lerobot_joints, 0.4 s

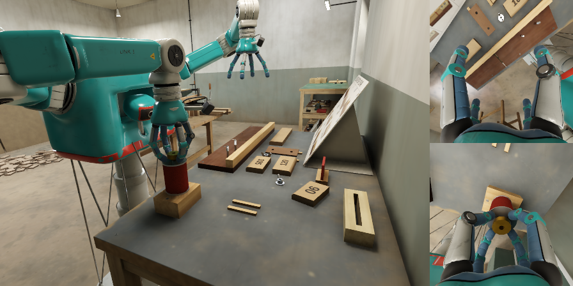R joints 82 66 -65 125 99 -91 -162, 364 -215 135, -1 0 -100, -51 -86 0, 35, tips 0 -24 123, 25 0 124, 0 25 123, -24 0 123. L joints 104 67 -68 102 -65 104 -29, 420 241 291, -1 1 -100, 0 -100 -1, 126, tips 0 73 123, 73 0 123, 0 -73 123, -73 0 123. Torso joints 416. Base. Camera 660 -649 319, -38 87 -30, 92 38 -5
{"right_j1.pos": 82.3, "right_j2.pos": 65.9, "right_j3.pos": -65.1, "right_j4.pos": 125.4, "right_j5.pos": 99.5, "right_j6.pos": -91.3, "right_j7.pos": -162.0, "right_grip.pos": 28, "right_thumb_x.pos": 0.0, "right_thumb_y.pos": -23.9, "right_thumb_z.pos": 123.2, "right_index_x.pos": 24.7, "right_index_y.pos": 0.0, "right_index_z.pos": 123.6, "right_middle_x.pos": 0.0, "right_middle_y.pos": 24.5, "right_middle_z.pos": 123.3, "right_ring_x.pos": -24.4, "right_ring_y.pos": 0.0, "right_ring_z.pos": 123.3, "left_j1.pos": 104.0, "left_j2.pos": 67.4, "left_j3.pos": -68.1, "left_j4.pos": 101.6, "left_j5.pos": -65.0, "left_j6.pos": 104.2, "left_j7.pos": -29.1, "left_grip.pos": 100, "left_thumb_x.pos": 0.0, "left_thumb_y.pos": 72.7, "left_thumb_z.pos": 123.1, "left_index_x.pos": 72.8, "left_index_y.pos": 0.0, "left_index_z.pos": 123.1, "left_middle_x.pos": 0.0, "left_middle_y.pos": -72.8, "left_middle_z.pos": 123.1, "left_ring_x.pos": -72.8, "left_ring_y.pos": 0.0, "left_ring_z.pos": 123.1, "t1.pos": 415.6, "forward.pos": 0.0, "left.pos": 0.0, "turn_left.pos": 0.0}

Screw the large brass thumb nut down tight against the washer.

{"right_j1.pos": 82.2, "right_j2.pos": 66.0, "right_j3.pos": -65.1, "right_j4.pos": 125.5, "right_j5.pos": 99.6, "right_j6.pos": -91.2, "right_j7.pos": -161.8, "right_grip.pos": 21, "right_thumb_x.pos": 0.0, "right_thumb_y.pos": -18.9, "right_thumb_z.pos": 123.1, "right_index_x.pos": 18.7, "right_index_y.pos": 0.0, "right_index_z.pos": 123.6, "right_middle_x.pos": 0.0, "right_middle_y.pos": 19.5, "right_middle_z.pos": 123.3, "right_ring_x.pos": -19.4, "right_ring_y.pos": 0.0, "right_ring_z.pos": 123.3, "left_j1.pos": 104.0, "left_j2.pos": 67.4, "left_j3.pos": -68.1, "left_j4.pos": 101.6, "left_j5.pos": -65.0, "left_j6.pos": 104.2, "left_j7.pos": -29.1, "left_grip.pos": 100, "left_thumb_x.pos": 0.0, "left_thumb_y.pos": 72.7, "left_thumb_z.pos": 123.1, "left_index_x.pos": 72.8, "left_index_y.pos": 0.0, "left_index_z.pos": 123.1, "left_middle_x.pos": 0.0, "left_middle_y.pos": -72.8, "left_middle_z.pos": 123.1, "left_ring_x.pos": -72.8, "left_ring_y.pos": 0.0, "left_ring_z.pos": 123.1, "t1.pos": 415.5, "forward.pos": 0.1, "left.pos": 0.0, "turn_left.pos": 0.0}
